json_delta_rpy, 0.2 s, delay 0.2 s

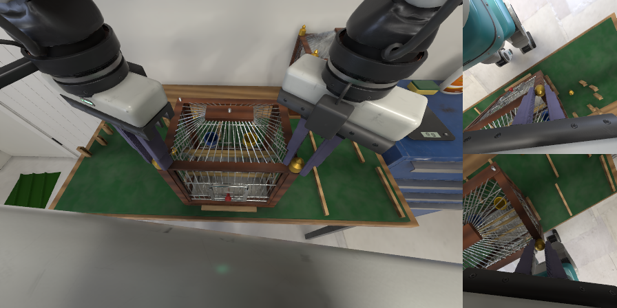R 307 -95 1082, 0 0 -100, -55 -84 0, 24. L 283 164 1083, 1 0 -100, 33 95 0, 24. Base. Head 7 57. Camera 139 8 1350, 54 7 -84, 12 -99 0

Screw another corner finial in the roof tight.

{"right": {"rotation": {"roll": 0.0, "pitch": 0.0, "yaw": -16.5}, "grip": 0.30}, "left": {"rotation": {"roll": 0.0, "pitch": 0.1, "yaw": -16.4}, "grip": 0.30}}
